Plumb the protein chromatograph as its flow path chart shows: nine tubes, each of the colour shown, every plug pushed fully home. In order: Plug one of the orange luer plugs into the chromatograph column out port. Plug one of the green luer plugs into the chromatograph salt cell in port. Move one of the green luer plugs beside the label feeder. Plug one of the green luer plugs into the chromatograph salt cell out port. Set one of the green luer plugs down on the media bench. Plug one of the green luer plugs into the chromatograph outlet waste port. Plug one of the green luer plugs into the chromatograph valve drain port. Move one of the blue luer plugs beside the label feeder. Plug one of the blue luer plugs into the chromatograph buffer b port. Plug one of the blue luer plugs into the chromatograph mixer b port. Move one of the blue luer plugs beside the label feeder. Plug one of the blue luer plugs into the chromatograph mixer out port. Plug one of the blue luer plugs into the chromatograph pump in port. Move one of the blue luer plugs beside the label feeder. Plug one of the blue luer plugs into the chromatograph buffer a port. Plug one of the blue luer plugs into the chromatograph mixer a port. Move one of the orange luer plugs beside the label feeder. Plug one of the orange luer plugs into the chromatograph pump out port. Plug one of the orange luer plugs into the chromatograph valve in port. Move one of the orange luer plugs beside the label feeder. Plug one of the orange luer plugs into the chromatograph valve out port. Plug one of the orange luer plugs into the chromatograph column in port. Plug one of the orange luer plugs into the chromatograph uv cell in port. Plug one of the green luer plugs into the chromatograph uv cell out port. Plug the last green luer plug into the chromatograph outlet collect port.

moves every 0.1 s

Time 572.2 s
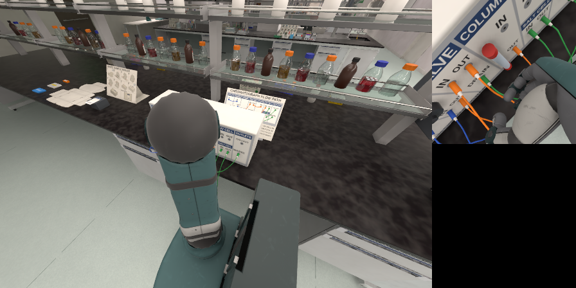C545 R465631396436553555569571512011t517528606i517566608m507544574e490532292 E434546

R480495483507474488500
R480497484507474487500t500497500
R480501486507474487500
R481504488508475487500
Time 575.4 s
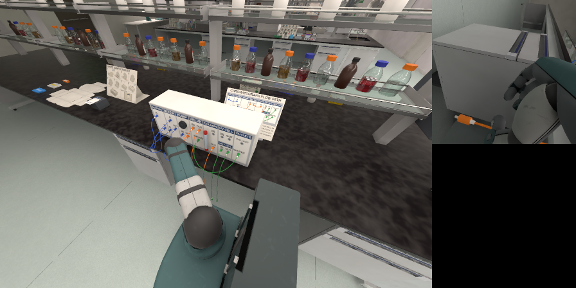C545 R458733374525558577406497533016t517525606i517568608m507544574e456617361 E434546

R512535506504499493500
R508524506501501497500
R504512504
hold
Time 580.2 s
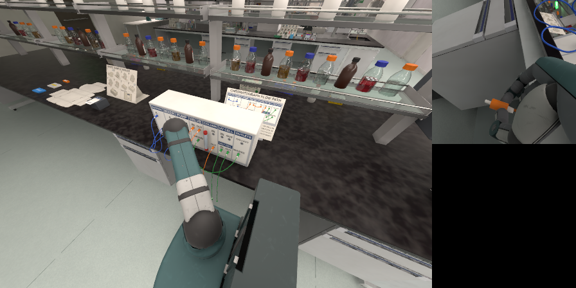C545 R453712384513586549430473567000t517535606i519556608m507545562e463586358 E434546

R490449503487515520500
R490449503487515520500
R490450504487516520500
R491450504487517519500
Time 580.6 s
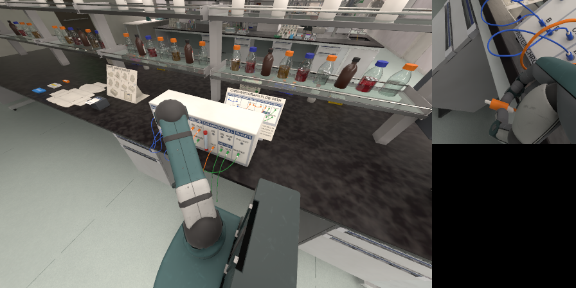C545 R449693384497595532453470583000t517535606i519556608m507545562e468561343 E434546

R492451504487517519500
R494454503487518519500
R497457503487518518500
R501461503488519517500
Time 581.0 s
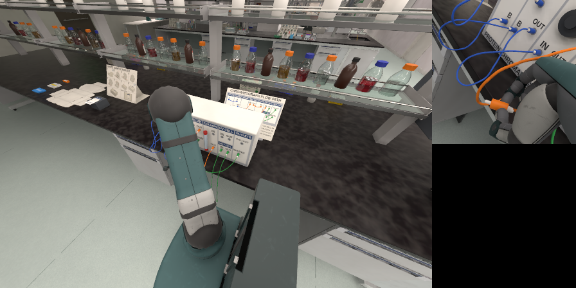C545 R445671385474595515488481597000t517535606i519556608m507545562e476543324 E434546

R504464502489520517500
R507468501489520516500
R510470501489521516500
R513472500490521516500
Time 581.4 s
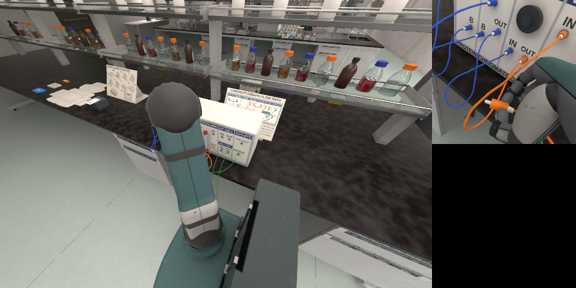C545 R447657385455588511520499598000t517535606i519556608m507545562e483536309 E434546

R515474499490522515500
R516476499490522515500
R517477499491522515500
R518477498491522514500
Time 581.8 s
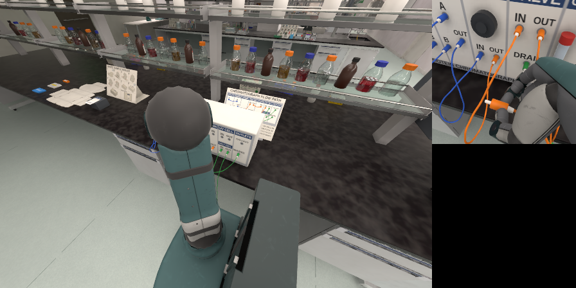C545 R453645385440578516549520585000t517535606i519556608m507545562e488532297 E434546

R518477498491523514500
R518478498492523514500
R518481499492523514500
R519484500492524513500
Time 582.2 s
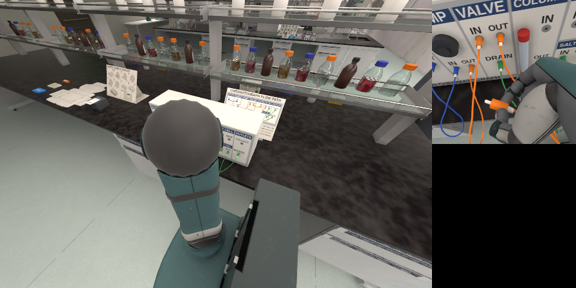C545 R460636384432567529567542561000t517535606i519556608m507545562e491531285 E434546

R520487502492524513500
R521491503493524513500
R522494504494524513500
R524498506494525512500
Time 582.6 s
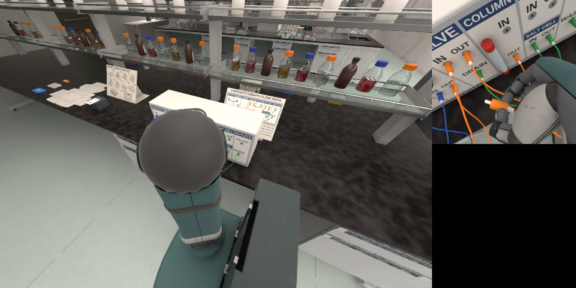C545 R468631386433557547574561530000t517535606i519556608m507545562e492531281 E434546

R525501508494525512500
R525505509494525512500
R526507511494525511500
R527509512495526511500
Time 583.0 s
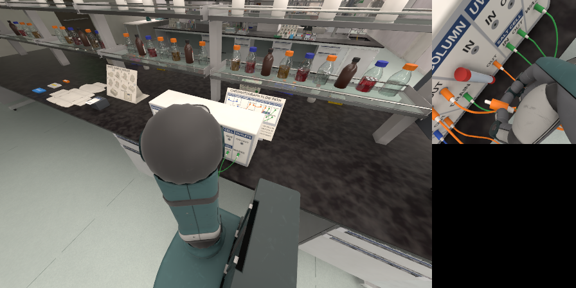C545 R478632391445552565566575497000t517535606i519556608m507545562e492531285 E434546

R527511514496525511500
R525515518497520508500
R522518522498514505500
R517514520499508502500
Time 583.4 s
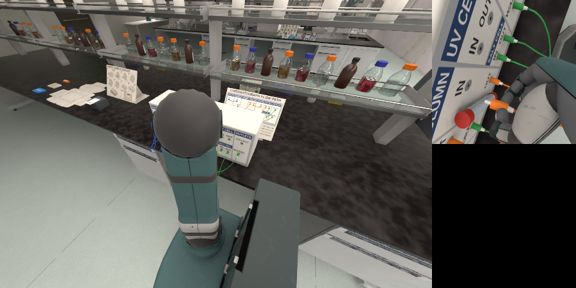C545 R489638399460549577552581475000t517535606i519556608m507545562e492532297 E434546

R511507516500504501500
R506502508
hold
hold
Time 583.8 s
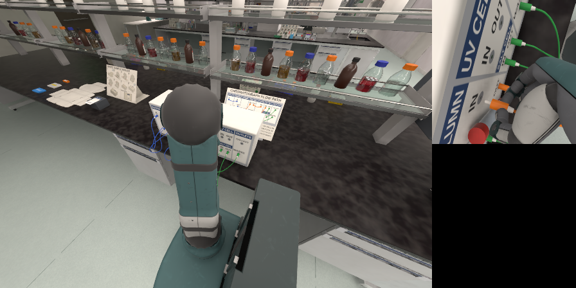C545 R491640403463549579551582473000t517535606i519556608m507545562e492533302 E434546

R501499500500500500500
hold
hold
hold
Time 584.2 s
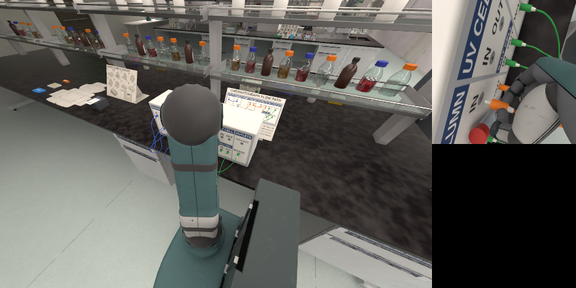C545 R492640403463549579551582473000t517535606i519556608m507545562e492533302 E434546

hold
R501501501499500500500
R502502503498501500500
R502502503
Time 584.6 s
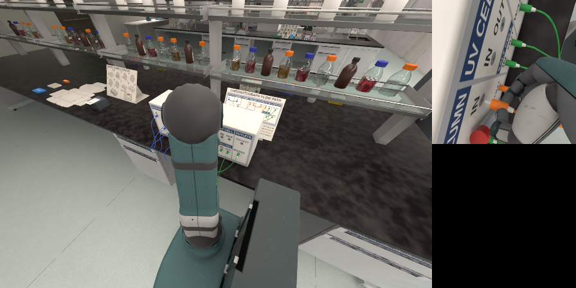C545 R492641404463550578551581471000t517535606i519556608m507545562e492533303 E434546

R501501503
R501499502
R501499502
R502500502
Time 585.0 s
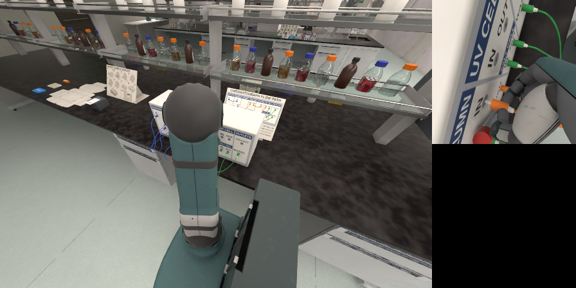C545 R493641405463550578551581471000t517535606i519556608m507545562e492534304 E434546

R502500502
R501500502
hold
hold
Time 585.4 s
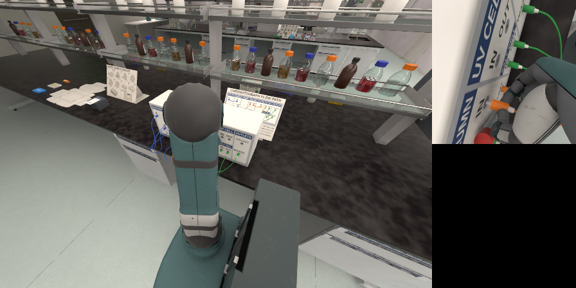C545 R493641405464550578551581471000t516535606i519556608m507545562e493534304 E434546

hold
R500500503
R501499504
R501499505
